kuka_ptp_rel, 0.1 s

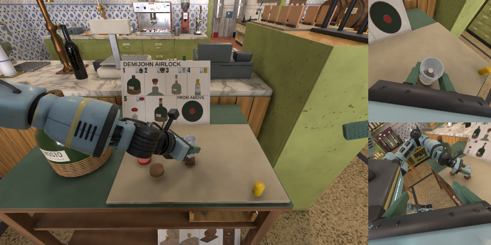R joints 87 38 -9 124 -61 89 2, 372 -146 359, -4 90 -43, 98 -4 -19, 110. L joints -42 143 53 110 30 -29 -96, 614 104 87, 67 -44 -60, -55 -83 0, 41. Torso joints 363. Head 15 36. Camera 214 22 480, 78 21 -59, 26 -97 0

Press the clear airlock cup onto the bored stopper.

R: PTP_REL {A1 -0.06, A2 0.04, A3 0.07, A4 0.00, A5 0.05, A6 0.01, A7 -0.04}
L: PTP_REL {A1 2.53, A2 -0.97, A3 -0.50, A4 1.30, A5 2.57, A6 -0.69, A7 -0.78}
L: GRIP(31.1)
